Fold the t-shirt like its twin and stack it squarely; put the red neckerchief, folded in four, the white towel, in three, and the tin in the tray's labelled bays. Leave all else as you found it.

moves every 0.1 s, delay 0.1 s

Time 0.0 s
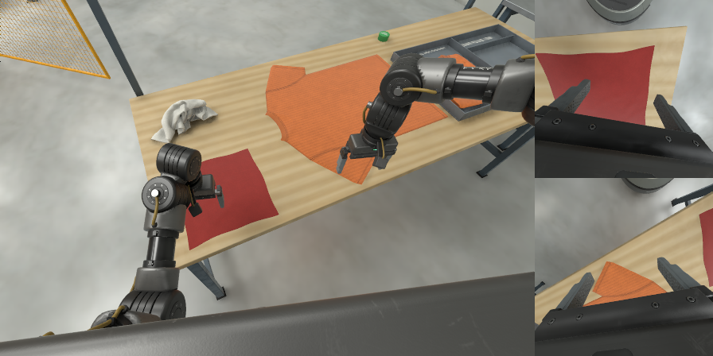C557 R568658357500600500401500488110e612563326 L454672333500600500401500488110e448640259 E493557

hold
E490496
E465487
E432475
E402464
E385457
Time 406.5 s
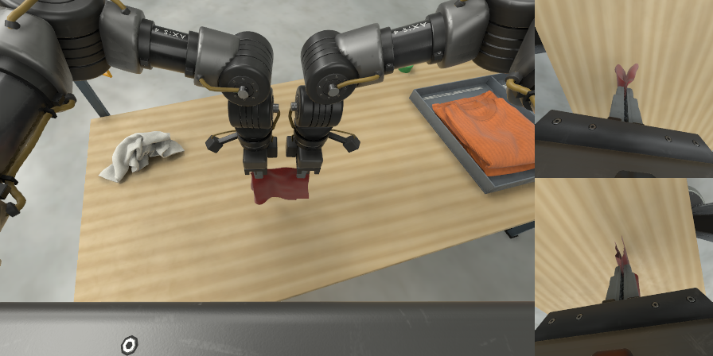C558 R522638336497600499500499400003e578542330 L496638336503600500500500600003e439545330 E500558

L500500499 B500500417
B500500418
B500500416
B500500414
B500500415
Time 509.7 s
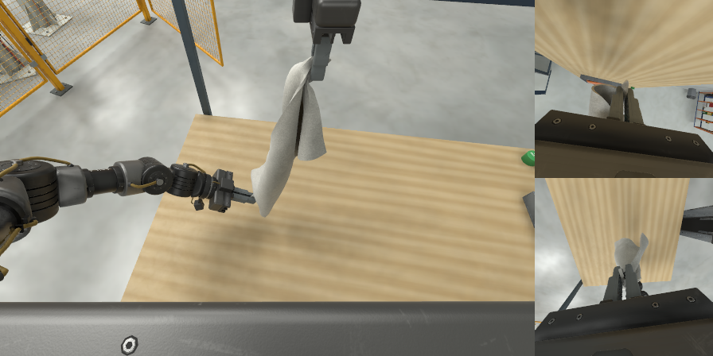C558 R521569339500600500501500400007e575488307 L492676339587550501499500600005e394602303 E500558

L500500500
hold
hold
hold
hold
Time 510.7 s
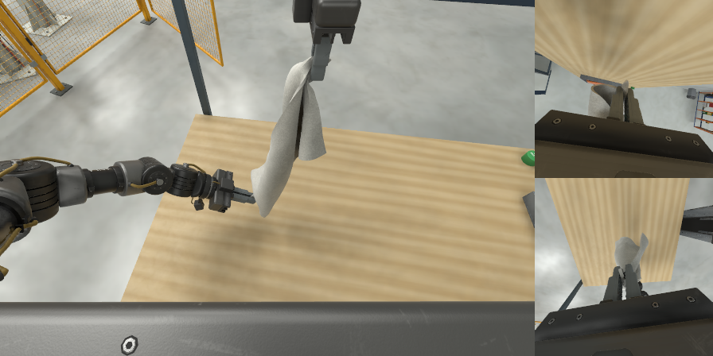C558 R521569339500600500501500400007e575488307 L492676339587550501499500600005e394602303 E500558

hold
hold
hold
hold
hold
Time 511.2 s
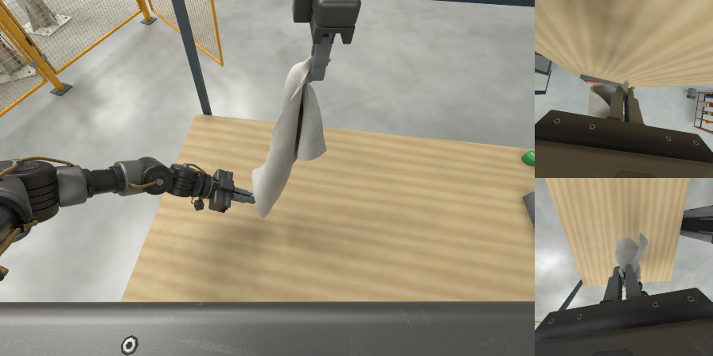C558 R521569339500600500501500400007e575488307 L492676339587550501499500600005e394602303 E500558

hold
L500500500500500500510
L500500500500500500504
L500500500500500500515
hold
hold
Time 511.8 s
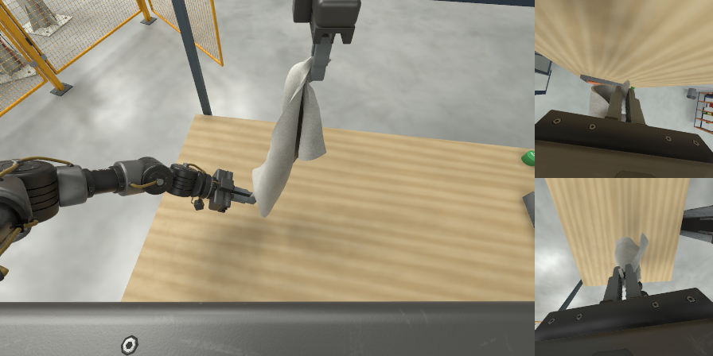C558 R521569339500600500501500400007e575488307 L492676339587550501499500600020e394602303 E500558

hold
L500500499500500500520
hold
L500499500
hold
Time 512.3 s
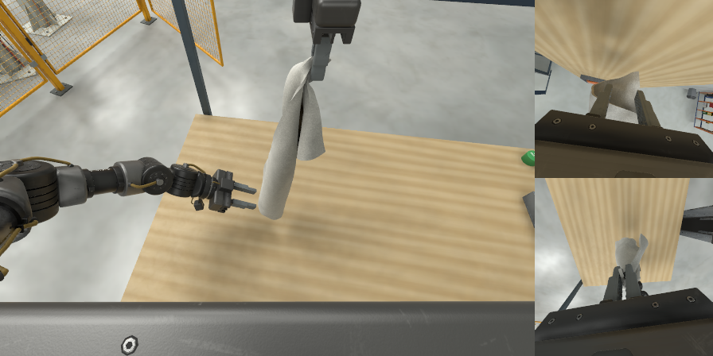C558 R521569339500600500501500400007e575488307 L492676339587550501499500600040e394602303 E500558

L500499500501500500512
L495498500500500499500
L489496500500500498503
L480492500500500497500
L473488499500501496504
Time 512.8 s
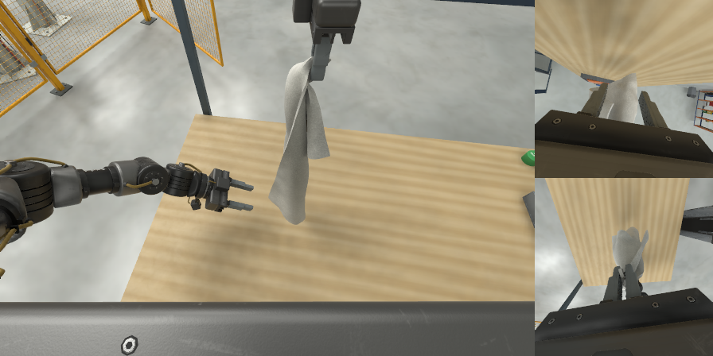C558 R521569339500600500501500400007e575488307 L486674339588547501499500600059e390601302 E500558

R500499499 L468485499500500495500
L468484499500500494500
L471481499500500494500
L475476500500500494500
L480471500500501493500
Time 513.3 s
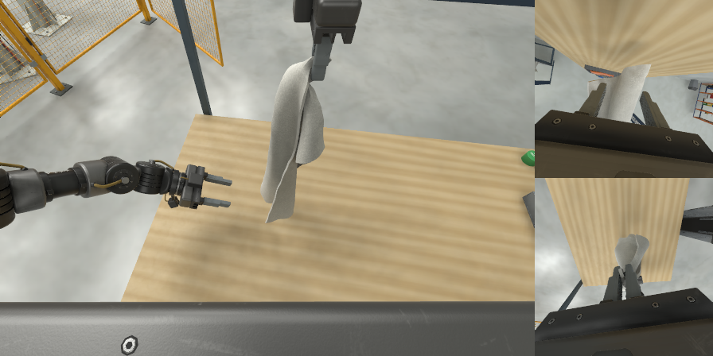C558 R521569339500600500501500400007e576488307 L471663338592538501499500600059e378596296 E500558

L483467500500501493500
L485466500500500493500
R500500500 L485466499500500492500e483486491
L485465499500500492500
L485464499500500492500
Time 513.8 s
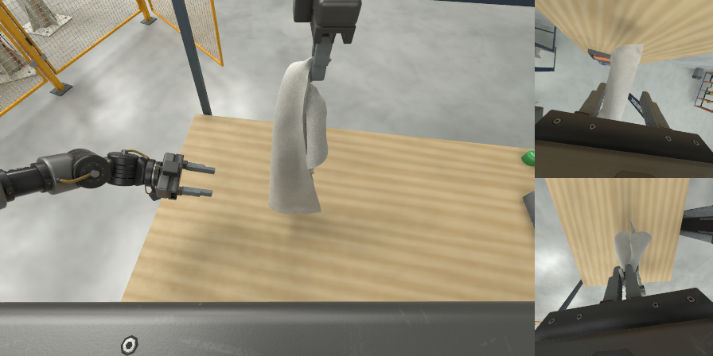C558 R521569339500600500501500400007e575488307 L463645338597526501499500600059e369588290 E500558

L487468500500500493500
L489473500500501494500
L492478500500501495500
L494484499500500496500
L496490499
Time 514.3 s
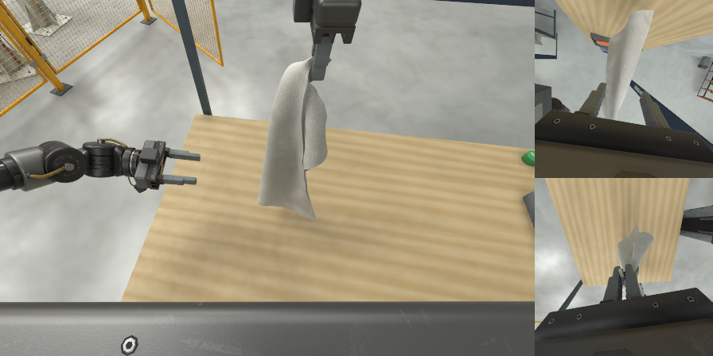C558 R521569339500600500501500400007e575488307 L459634338598518501499500600059e363584286 E500558

L498496500
hold
hold
hold
hold
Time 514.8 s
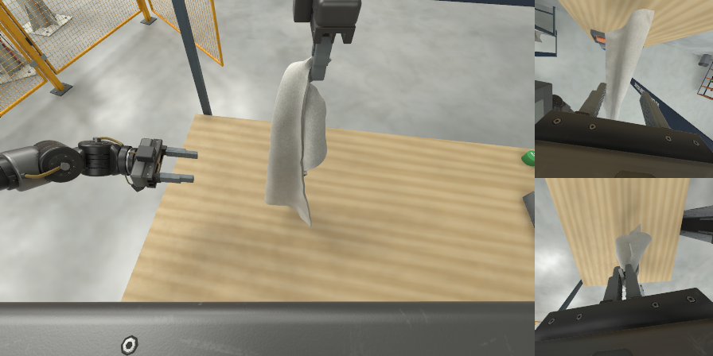C558 R521569339500600500501500400007e575488307 L458633338599517501499499600059e363584285 E500558

hold
hold
hold
hold
hold
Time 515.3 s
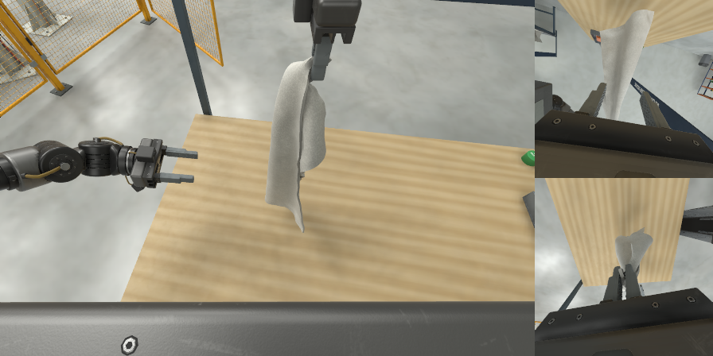C558 R521569339500600500501500400007e575488307 L458633338599517501499499600059e363584285 E500558

hold
hold
hold
hold
hold
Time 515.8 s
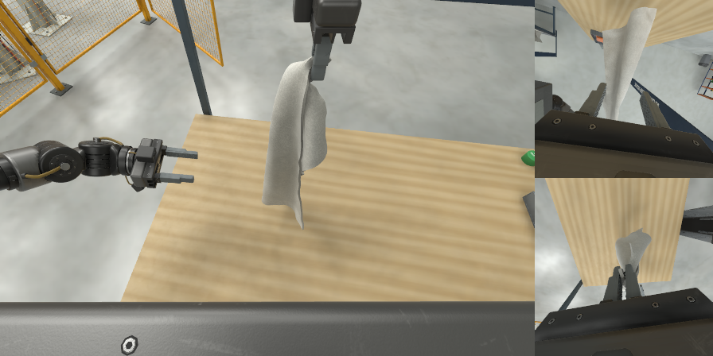C558 R521569339500600500501500400007e575488307 L458633338599517501499499600059e363584285 E500558

hold
hold
hold
hold
hold
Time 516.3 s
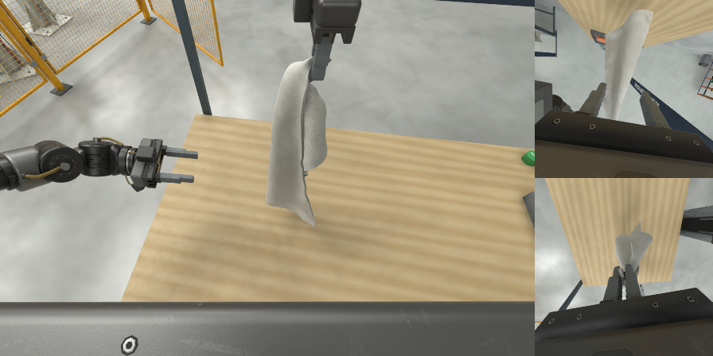C558 R521569339500600500501500400007e575488307 L458633338599517501499499600059e363584285 E500558

hold
hold
hold
hold
hold
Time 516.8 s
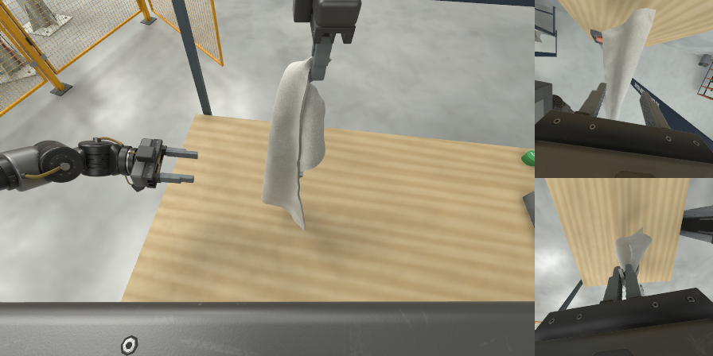C558 R521569339500600500501500400007e575488307 L458633338599517501499499600059e363584285 E500558

hold
hold
hold
hold
hold
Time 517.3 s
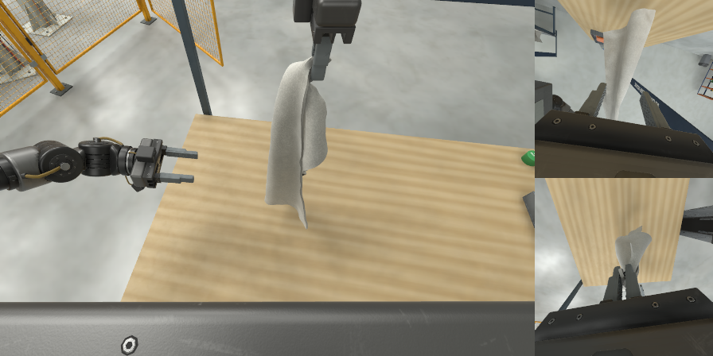C558 R521569339500600500501500400007e575488307 L458633338599517501499499600059e363584285 E500558

hold
hold
hold
hold
hold
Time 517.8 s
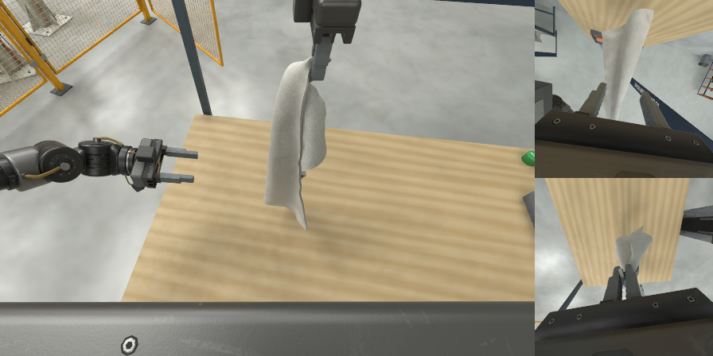C558 R521569339500600500501500400007e575488307 L458633338599517501499499600059e363584285 E500558

hold
hold
hold
hold
hold
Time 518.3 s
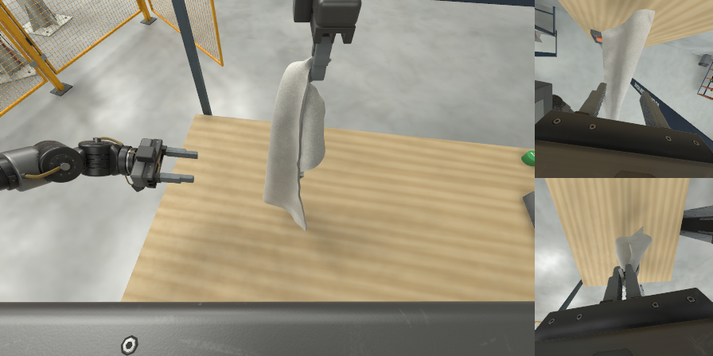C558 R521569339500600500501500400007e575488307 L458633338599517501499499600059e363584285 E500558

hold
hold
hold
hold
hold
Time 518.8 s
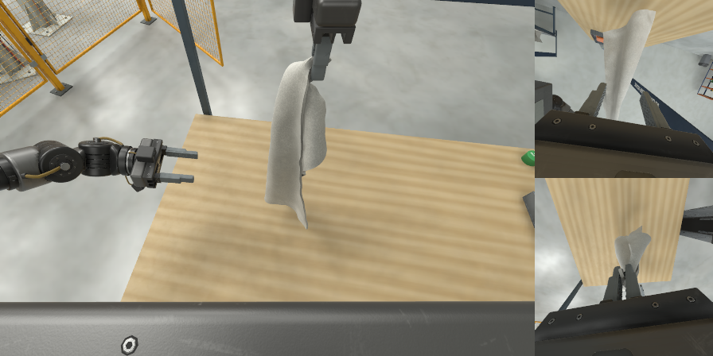C558 R521569339500600500501500400007e575488307 L458633338599517501499499600059e363584285 E500558

hold
hold
hold
hold
hold
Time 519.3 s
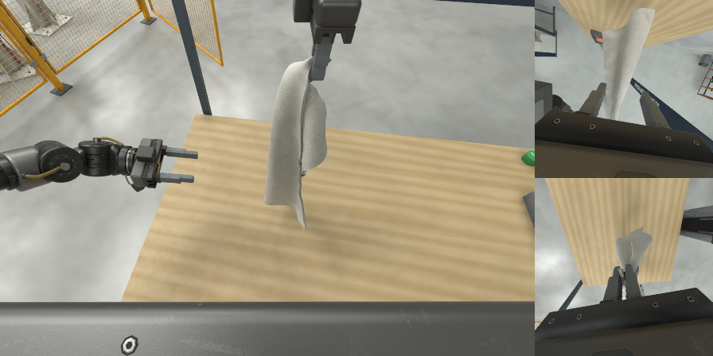C558 R521569339500600500501500400007e575488307 L458633338599517501499499600059e363584285 E500558

hold
hold
hold
hold
hold
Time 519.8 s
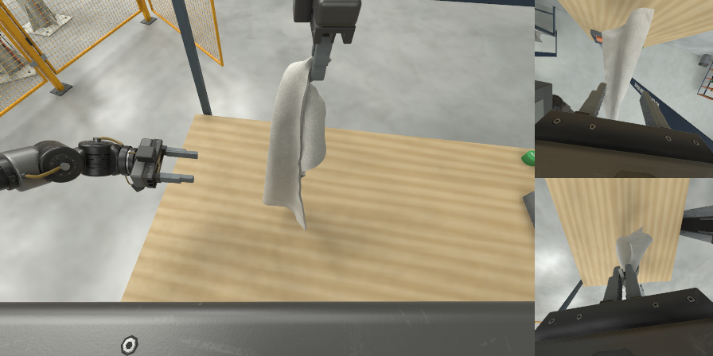C558 R521569339500600500501500400007e575488307 L458633338599517501499499600059e363584285 E500558

hold
hold
hold
hold
hold
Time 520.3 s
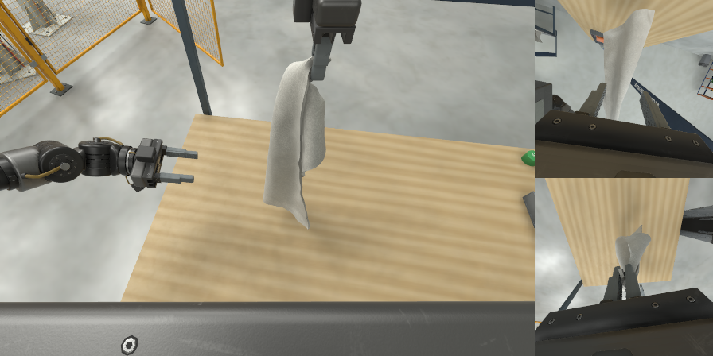C558 R521569339500600500501500400007e575488307 L458633338599517501499499600059e363584285 E500558

hold
hold
hold
hold
hold
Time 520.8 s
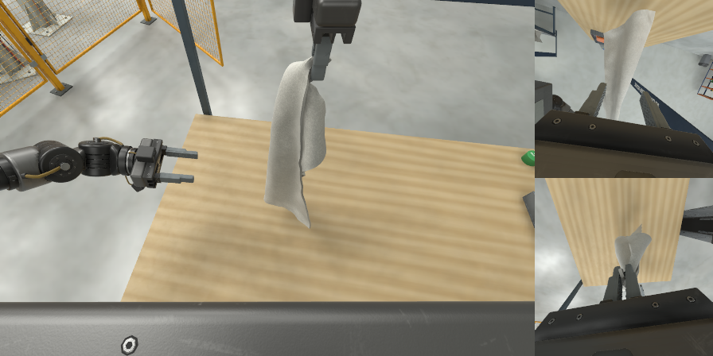C558 R521569339500600500501500400007e575488307 L458633338599517501499499600059e363584285 E500558

hold
hold
hold
hold
hold
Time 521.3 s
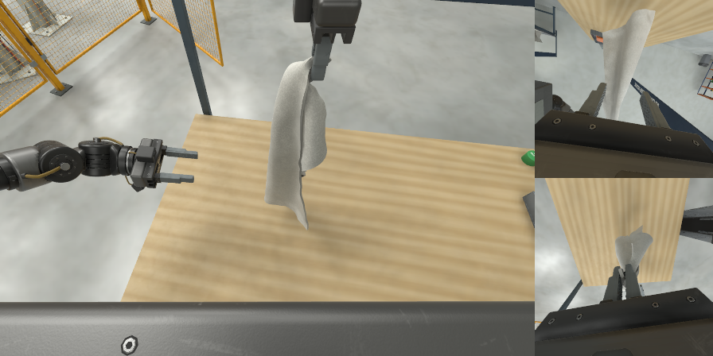C558 R521569339500600500501500400007e575488307 L458633338599517501499499600059e363584285 E500558

hold
hold
hold
hold
hold
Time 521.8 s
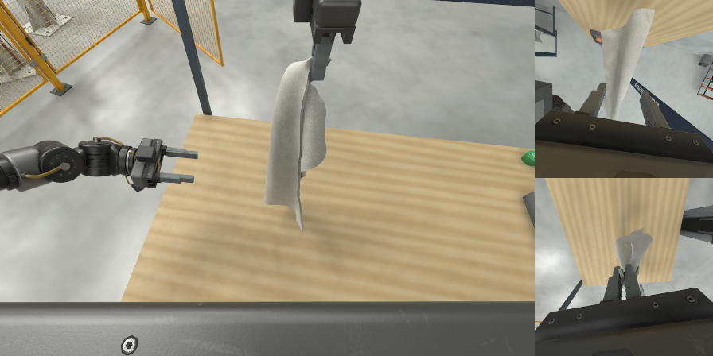C558 R521569339500600500501500400007e575488307 L458633338599517501499499600059e363584285 E500558

hold
hold
hold
hold
hold
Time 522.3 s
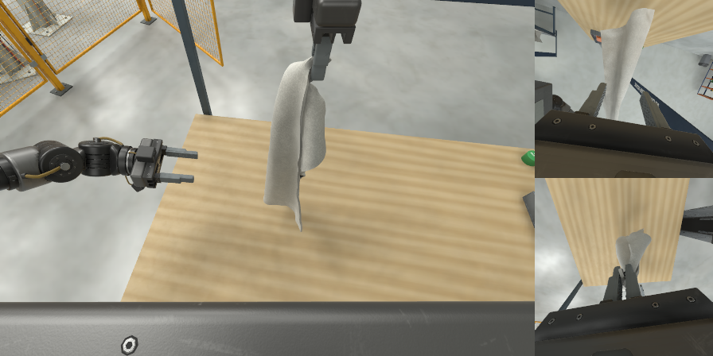C558 R521569339500600500501500400007e575488307 L458633338599517501499499600059e363584285 E500558

hold
hold
hold
hold
hold
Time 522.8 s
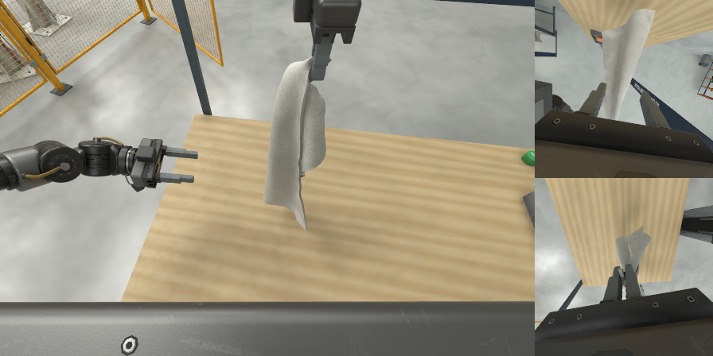C558 R521569339500600500501500400007e575488307 L458633338599517501499499600059e363584285 E500558

hold
hold
hold
hold
hold
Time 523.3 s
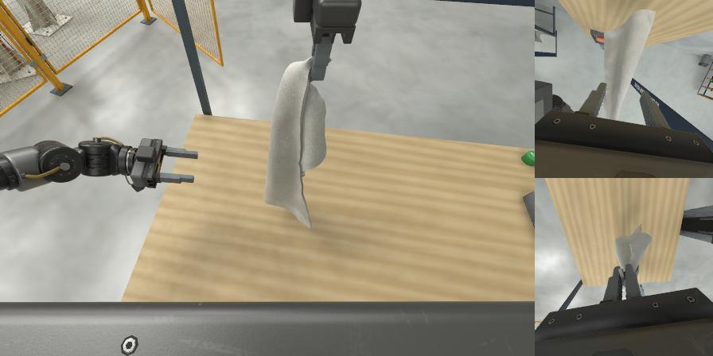C558 R521569339500600500501500400007e575488307 L458633338599517501499499600059e363584285 E500558

hold
hold
hold
hold
hold
hold
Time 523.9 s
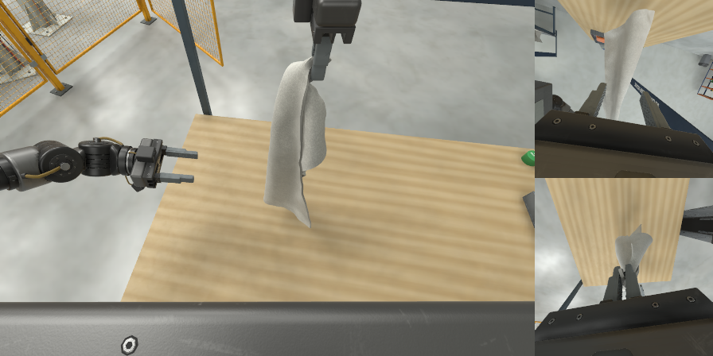C558 R521569339500600500501500400007e575488307 L458633338599517501499499600059e363584285 E500558

hold
hold
hold
hold
hold
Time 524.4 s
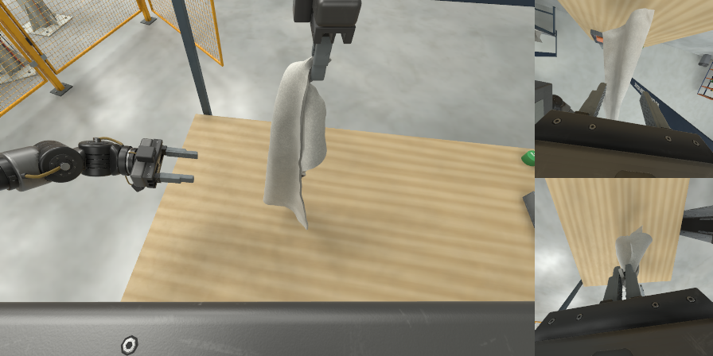C558 R521569339500600500501500400007e575488307 L458633338599517501499499600059e363584285 E500558

hold
hold
hold
hold
hold
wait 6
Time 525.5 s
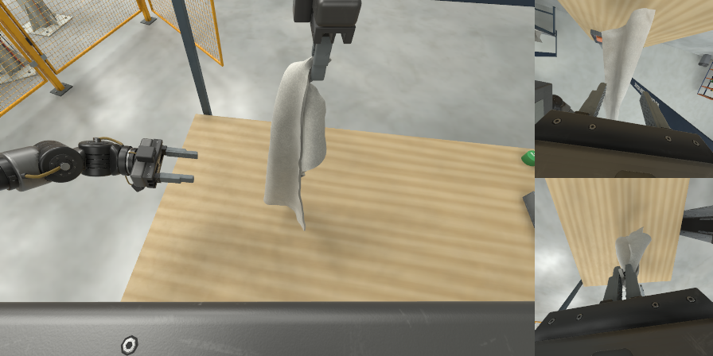C558 R521569339500600500501500400007e575488307 L458633338599517501499499600059e363584285 E500558

hold
hold
hold
hold
hold
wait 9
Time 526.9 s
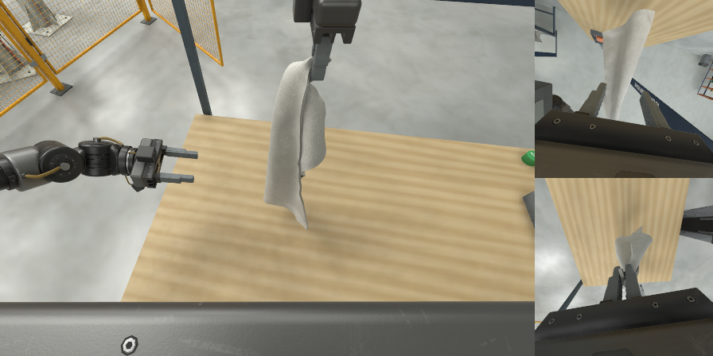C558 R521569339500600500501500400007e575488307 L458633338599517501499499600059e363584285 E500558

hold
hold
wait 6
R500499500500501500500
R500500500500503500500
R500500499500505500500
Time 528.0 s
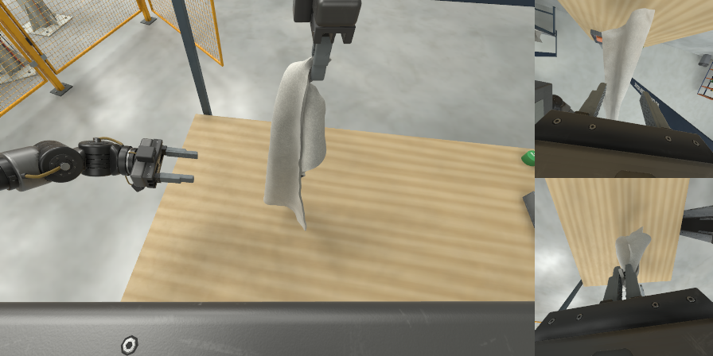C558 R521569339500600500499500400007e575488308 L458633338599517501499499600059e363584285 E500558

R501500499500506500500
R501499500500508500500
R500500500500510500500e500497497
R500500500500510500500e498494495
R500500499500510500500
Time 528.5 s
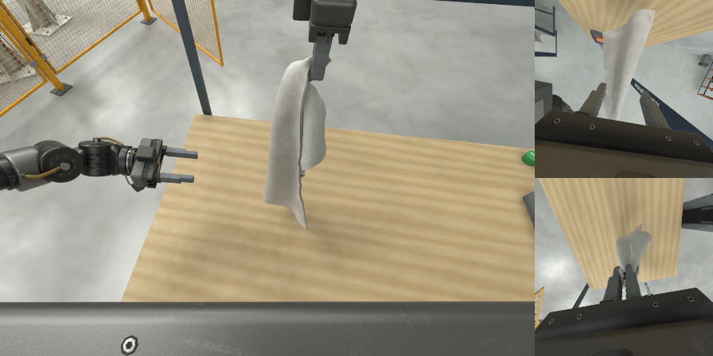C558 R521569339500600500484500401007e575488307 L458633338599517501499500600059e363584285 E500558

R500499499500510500500
R500500500500510501500
R500500501500510501500
R501500500500510500500
R500499500500510500500
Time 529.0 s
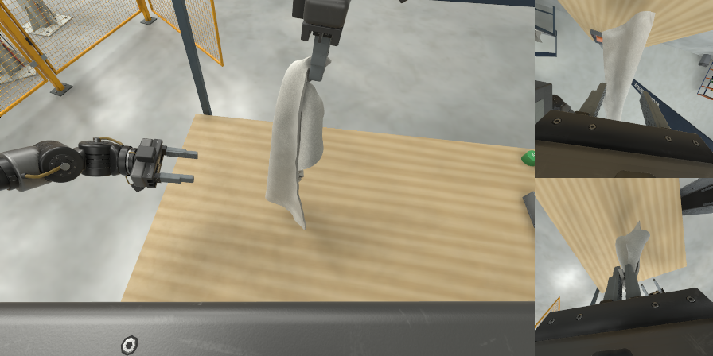C558 R521569339500600500466500406007e576488307 L458633338599517501499500600059e363584285 E500558

R500500499500510500500
R500500499500510500500e499499499
R500500500500510500500
R500499500500510500500
R500500500500510500500
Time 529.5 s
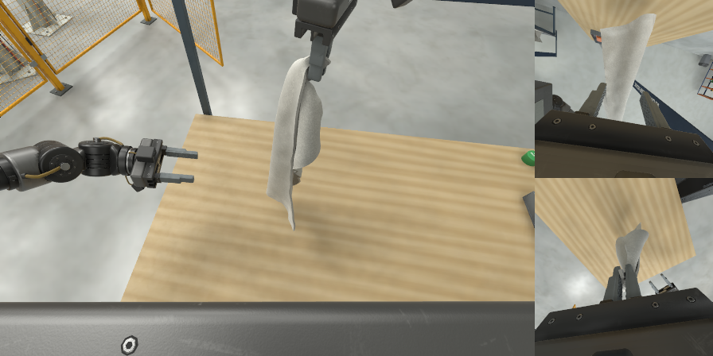C558 R521569339500600500451500413007e576489308 L458633338599517501499499600059e363584285 E500558

R500500500500510500500e499497498
R500500500500510500500e497494495
R500499499500510500500
R500500499500510500500
R500500500500511500500
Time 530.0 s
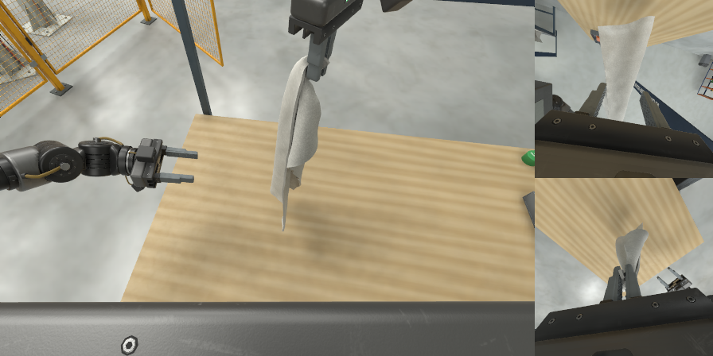C558 R521569339500600500435500424007e575488307 L458633338599517501499499600059e363584285 E500558

R500500501500510500500
R500500500500510500500
R500500499500510500500
R500499499500510500500
R500499500500510500500
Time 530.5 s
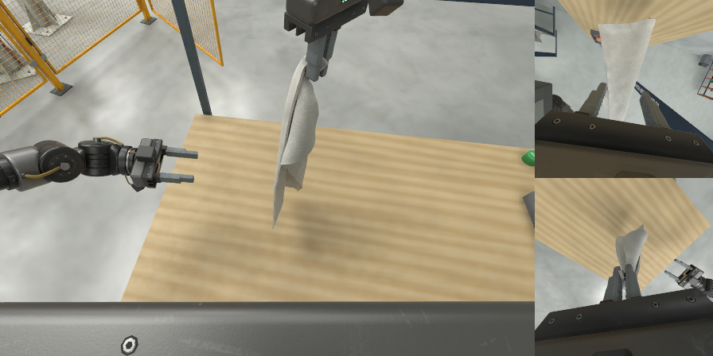C558 R521569339500600500422500437007e575489308 L458633338599517501499500600059e363584285 E500558

R500500500500510500500e501499499
R501500500500510500500
R501500500500510500500
R500499499500510500500
R500500499500509500500
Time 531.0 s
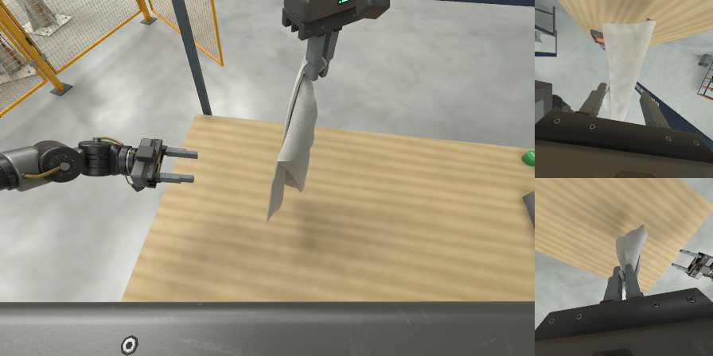C558 R521569339500600500413500451007e575489308 L458633338599517501499499600059e363584285 E500558

R500500500500508500500
R500500500500506500500
R500499500500504500500
hold
hold
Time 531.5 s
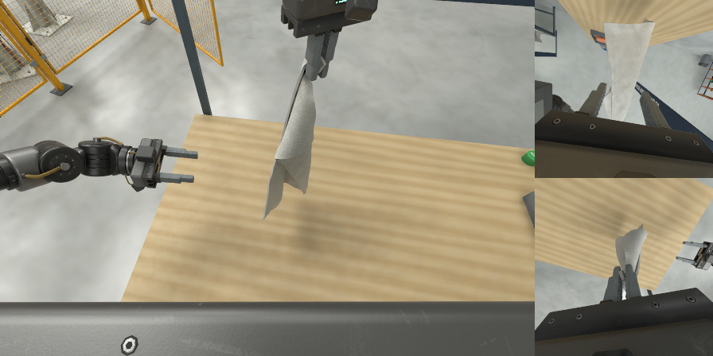C558 R521569339500600500408500461007e575489308 L458633338599517501499500600059e363584285 E500558

hold
hold
hold
hold
hold
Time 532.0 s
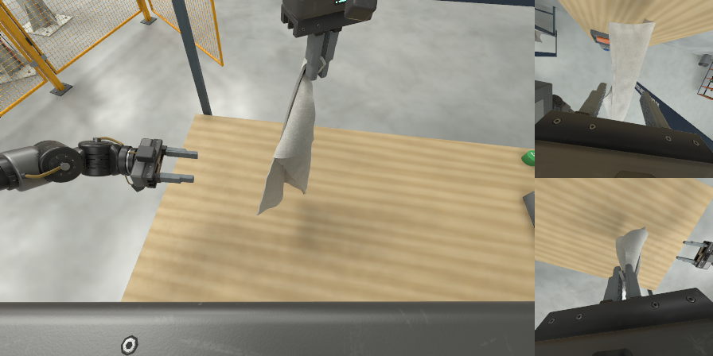C558 R521569339500600500408500461007e575489308 L458633338599517501499499600059e363584285 E500558

hold
hold
hold
hold
hold
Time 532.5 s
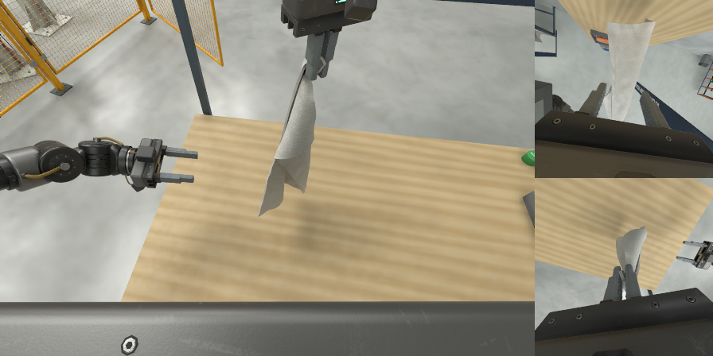C558 R521569339500600500408500461007e575489308 L458633338599517501499499600059e363584285 E500558

hold
hold
hold
hold
hold
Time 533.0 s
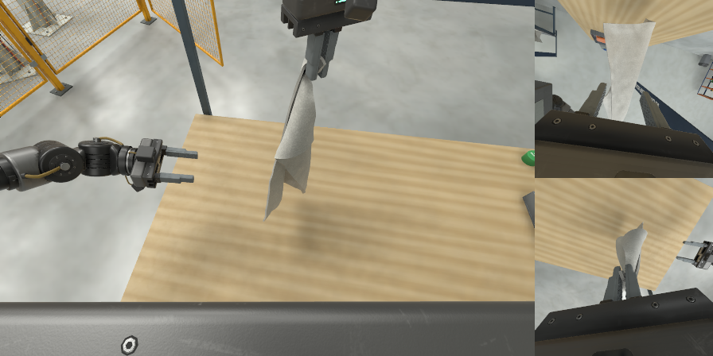C558 R521569339500600500408500461007e575489308 L458633338599517501499499600059e363584285 E500558

hold
hold
hold
hold
hold
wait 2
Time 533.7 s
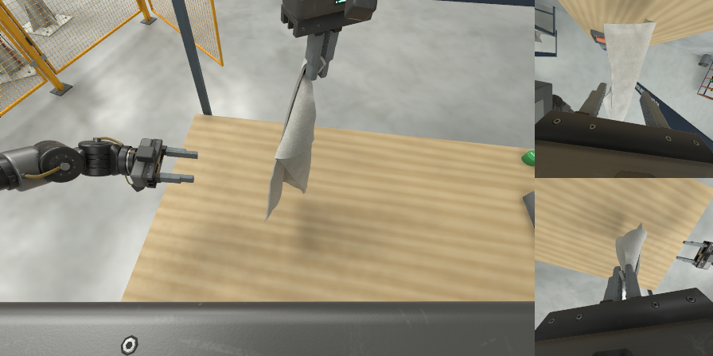C558 R521569339500600500408500461007e575489308 L458633338599517501499499600059e363584285 E500558

hold
hold
hold
hold
hold
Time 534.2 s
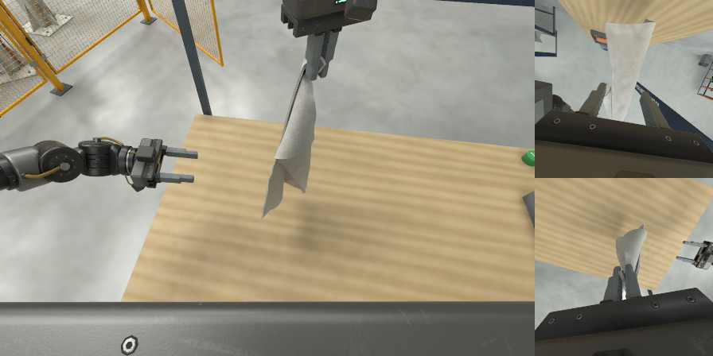C558 R521569339500600500408500461007e575489308 L458633338599517501499499600059e363584285 E500558

hold
hold
hold
L500501499
L501504498500500502500
L502508497500500504500
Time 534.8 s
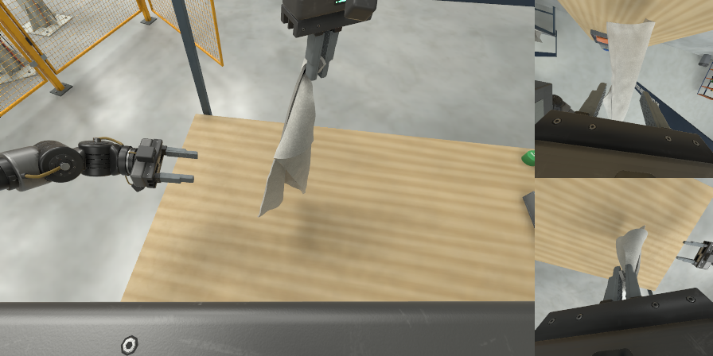C558 R521569339500600500408500461007e575489308 L458633338598517501499499600059e363584285 E500558

L503513495500500507500
L503518494500500509500
L504523492500500511500
L504527491500500513500
L505528490500500514500
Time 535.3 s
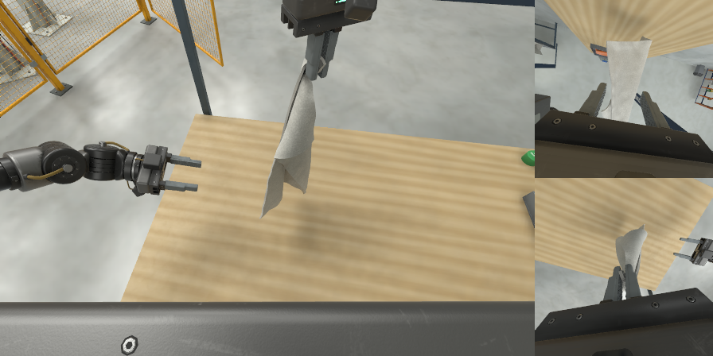C558 R521569339500600500408500461007e575489308 L460643335595532501499500600059e364583287 E500558

L505528489500500514500e505497509
L505528490500500514500
L504528490499500515500
L504528491499500515500
L504527491500500514500
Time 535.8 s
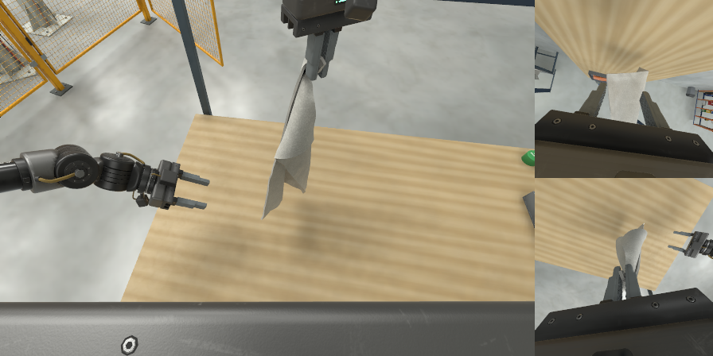C558 R521569339500600500408500461007e575489308 L462659329582557500499500600059e367583292 E500558

L503524491500500512500
L502520492500500510500
L502516494500500508500
L502511496500500506500
hold
